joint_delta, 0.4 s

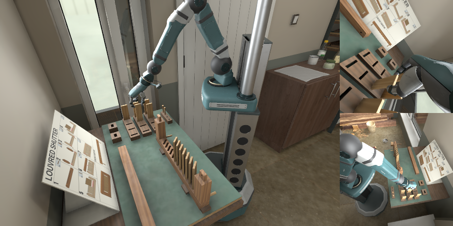R joints -21 20 128 -7 -18, 514 177 152, 12 -16 -98, 82 58 0, 19, tips 15 23 124, 15 69 125, 6 44 69. Torso joints 653. Base. Camera 146 1014 649, 18 -83 -53, -98 -18 -5

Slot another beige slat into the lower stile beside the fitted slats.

R479431493577499485t501510498i501492498m500500496 B500500500
